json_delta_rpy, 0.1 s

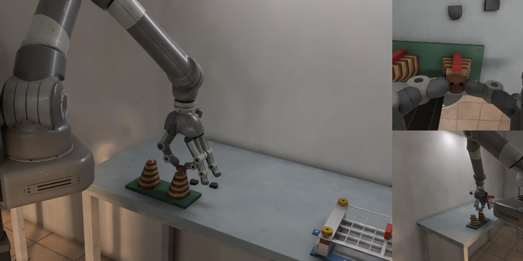R 469 40 100, -1 0 -100, 44 -90 0, 20, tips 0 -24 159, 30 102 174, 0 19 160, -30 95 176. Base. Camera -145 -922 638, 53 77 -35, 83 -55 5

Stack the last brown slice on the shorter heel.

{"arm": {"position": {"x": 0.3, "y": 0.0, "z": -2.5}, "grip": 0.03}}
